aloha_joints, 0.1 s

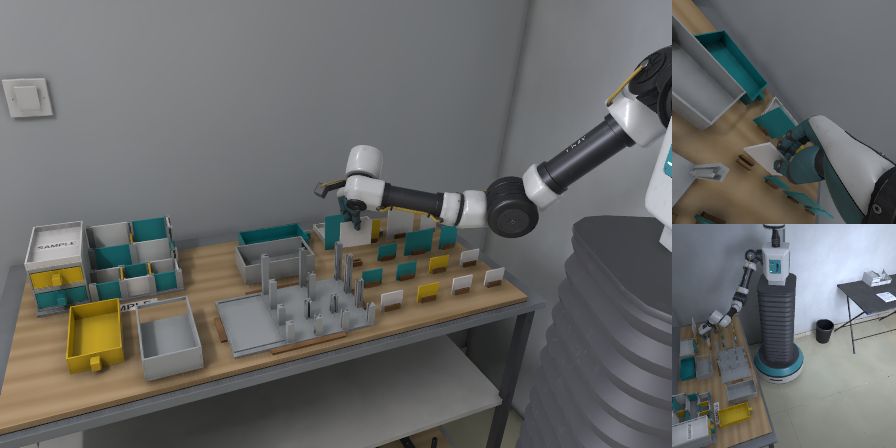R joints 30 15 66 -26 -88 52, 499 -466 138, -25 -11 -96, 42 -91 0, 0, tips 15 39 125, 24 54 125, 7 52 126, -9 40 59, -21 39 54. Torso joints 438. Base. Camera 535 656 692, 1 -90 -44, -100 -3 3
[0.526, 0.259, 1.147, -0.454, -1.535, 0.915, 0.00, 0.015, 0.039, 0.125, 0.024, 0.054, 0.125, 0.007, 0.052, 0.126, -0.009, 0.040, 0.059, -0.021, 0.039, 0.054, 0.438, 0.000, 0.000, 0.000]

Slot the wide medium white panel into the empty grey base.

[0.572, 0.230, 1.242, -0.496, -1.663, 0.857, 0.00, 0.017, 0.054, 0.119, 0.023, 0.049, 0.123, 0.006, 0.044, 0.121, -0.010, 0.040, 0.058, -0.021, 0.039, 0.053, 0.438, 0.000, 0.000, 0.000]
